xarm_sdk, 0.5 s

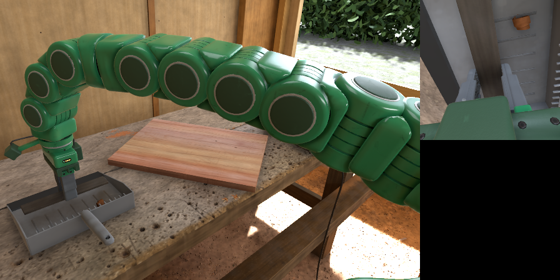R 379 764 55, 0 1 -100, -71 -70 -1, 33. Camera -220 401 523, 89 3 -46, 5 -100 4
arm.set_servo_cartesian([379.2, 764.4, 54.6, -179.6, 0.2, -45.3])
arm.set_gripper_position(298)

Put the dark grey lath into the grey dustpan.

arm.set_servo_cartesian([379.7, 764.6, 19.2, -179.6, 0.2, -44.8])
arm.set_gripper_position(0)
